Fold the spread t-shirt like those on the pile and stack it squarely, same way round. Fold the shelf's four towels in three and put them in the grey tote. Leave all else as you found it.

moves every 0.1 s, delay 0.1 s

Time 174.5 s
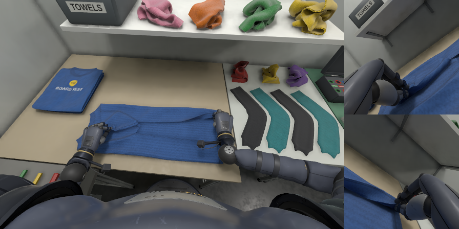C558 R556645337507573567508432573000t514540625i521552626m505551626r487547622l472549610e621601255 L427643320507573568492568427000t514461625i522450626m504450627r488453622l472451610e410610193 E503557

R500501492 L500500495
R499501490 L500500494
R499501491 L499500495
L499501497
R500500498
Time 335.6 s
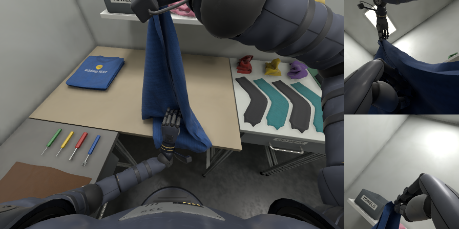C555 R494518350464550579479413545000t515539625i521549625m503545625r487547621l472549610e593541310 L510624339527488595503599512012t515471625i521442626m504445626r488441622l472410609e431632257 E500554

Lt500495500i500507500m500506500r500505500
Lt500495500i500507499m500505499r500505500
Lt500495500i500506498r500505500
Lt500494500r500505500
Lt500493499r500504500
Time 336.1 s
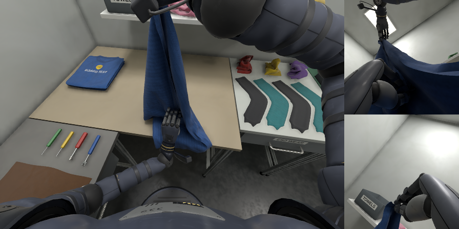C555 R494518350464550579479413545000t515539625i521549625m503545625r487547621l472549610e593541310 L510624339527487595503599512001t515467625i521451625m503452626r488449622l472410609e431632257 E500554

Lt500491499
L500500499t500488496i500504498m501504498
L498499496498500501500t502475490i499512495m501507496
L495497492496500501500t504464482i498519491m502511494l500501500
L491494487493500501500t504463481i497520491
